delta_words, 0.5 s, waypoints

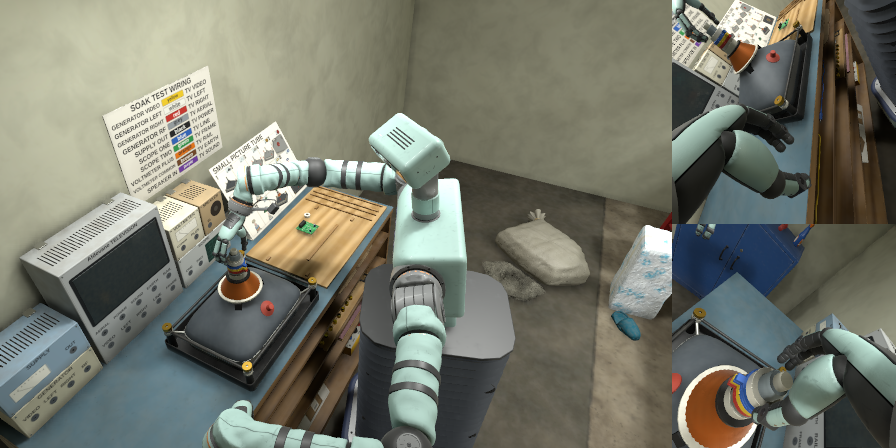R -265 800 857, -1 100 0, -63 -1 -78, 55, tips 13 5 105, 20 72 105, 6 73 106. L -178 915 443, 1 100 0, 22 0 -97, 36, tips 13 -15 104, 20 -63 106, 6 -64 105. Base. Camera 1868, 0 63 78, 100 0 0

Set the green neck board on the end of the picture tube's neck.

R right 22 up 42 away 44 tipaway 0 close 1t500500500i501500500 L right 0t500500500i500500500m500500500 B500500501
